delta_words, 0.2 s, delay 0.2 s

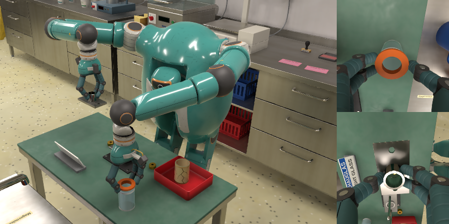R -274 571 1231, 0 100 0, 68 0 73, 23, tips 0 -20 145, 12 20 146, -12 19 146. L -105 674 839, 0 100 0, -68 0 -73, 46, tips 0 32 145, 12 -32 146, -12 -32 146. Base. Camera 763, 1 46 89, 100 -3 0

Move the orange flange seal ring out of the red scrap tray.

R up 1 close 15t500518492i500484494m500485494 L down 12 tipaway 0 close 15t500489497i500508498m500508498 B500500500
